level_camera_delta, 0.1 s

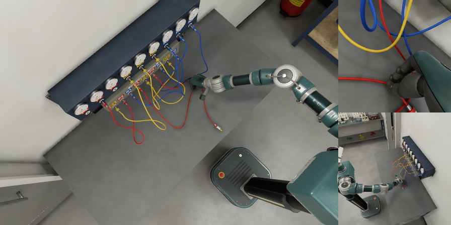R 141 1307 445, -7 99 -8, -77 0 63, 0, tips 14 39 126, 22 45 124, 7 49 125, -10 41 62, -21 40 56. Base. Camera 1322, 0 97 22, 100 0 0

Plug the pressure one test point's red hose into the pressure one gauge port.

R502501498500500499500t505533484i497488494m498487492r500500498l500500498 B500500500
